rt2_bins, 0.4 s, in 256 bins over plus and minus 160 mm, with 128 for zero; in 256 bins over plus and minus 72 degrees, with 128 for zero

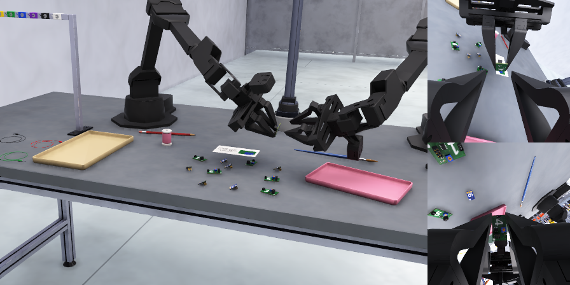R 378 -8 95, -20 70 -68, -83 25 50, 19. L 408 41 114, -44 -82 -36, -83 23 50, 36. Camera 1492 97 413, -93 -21 -30, -23 97 2

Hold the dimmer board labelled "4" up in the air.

0 128 128 128 128 128 128 221 118 115 124 125 129 126 116
